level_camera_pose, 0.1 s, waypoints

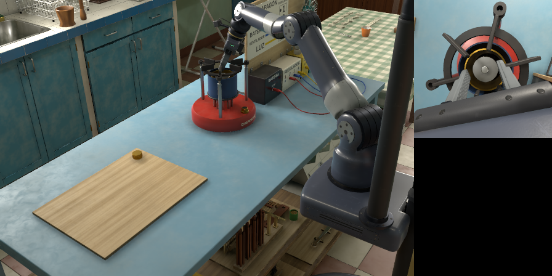R 33 733 1778, -40 92 4, 13 1 99, 52. Base. Camera 970, -2 51 86, 100 4 0
R508683695460592504513501599052 B500500500

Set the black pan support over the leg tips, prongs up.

R508687694460592505513500599057
